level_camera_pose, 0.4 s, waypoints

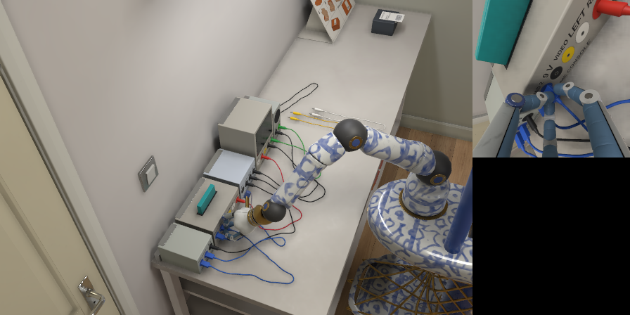R -141 1412 1058, -65 70 29, 64 71 -28, 7, tips 0 -3 140, 17 3 146, -14 4 145. Base. Camera 2287, -6 71 70, 100 8 0
R465853515435570529564571472007t500500500i500500500m500500500 B500500500

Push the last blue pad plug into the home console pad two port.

R466854514426558534553581476024t500486504i504506500m492507501
